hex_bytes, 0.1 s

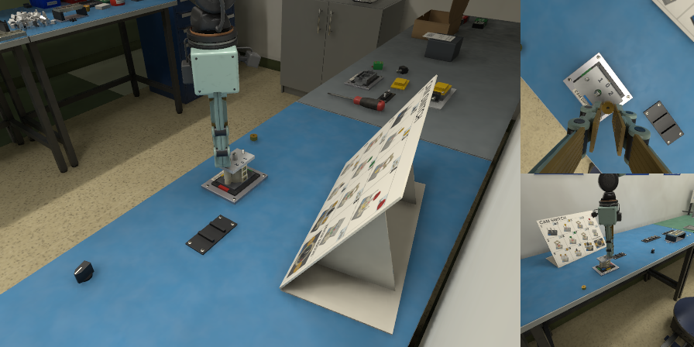R -87 451 689, 0 100 0, 14 -1 -99, 20. Base. Camera 553, 0 59 81, 100 1 0

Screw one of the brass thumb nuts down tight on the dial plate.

80A7ED8008158029F0EB1800800800
